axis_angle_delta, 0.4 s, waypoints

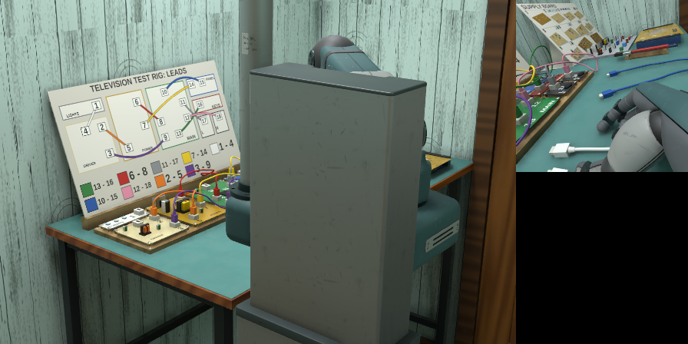R 444 508 12, -3 83 -56, 100 3 0, 30, tips 16 15 124, 16 75 126, 6 44 74. Base. Camera -927 -566 698, 73 61 -31, 65 -76 0

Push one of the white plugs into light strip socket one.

position: -1.0 -0.2 1.4; rotation: -0.64 -0.65 0.40 0.1; gripper: 0.8; thumb: 0.0 1.8 -0.2; index: 0.1 -1.7 -0.3; middle: 0.0 0.0 -0.3
base: 0.0 0.0 -0.1
